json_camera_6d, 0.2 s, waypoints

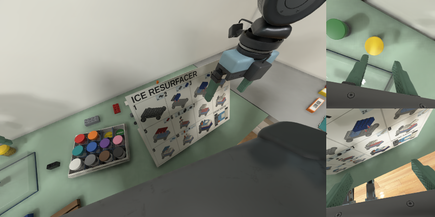R 189 -49 328, 0 60 80, 95 -26 20, 110. L -604 143 396, -9 54 84, 68 -58 45, 46. Base. Camera 477, 0 -60 -80
{"right": {"position": [0.189, -0.049, 0.328], "rotation": [-0.326, -0.757, 0.566, 0.945, -0.261, 0.196], "gripper": 0.110}, "left": {"position": [-0.604, 0.143, 0.396], "rotation": [-0.730, -0.608, 0.312, 0.677, -0.583, 0.449], "gripper": 0.046}, "base": [0.000, 0.000, 0.000]}

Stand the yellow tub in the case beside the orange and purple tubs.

{"right": {"position": [0.189, -0.049, 0.328], "rotation": [-0.326, -0.757, 0.567, 0.945, -0.261, 0.196], "gripper": 0.110}, "left": {"position": [-0.628, 0.143, 0.398], "rotation": [-0.717, -0.622, 0.314, 0.690, -0.570, 0.446], "gripper": 0.058}, "base": [0.000, 0.000, 0.000]}
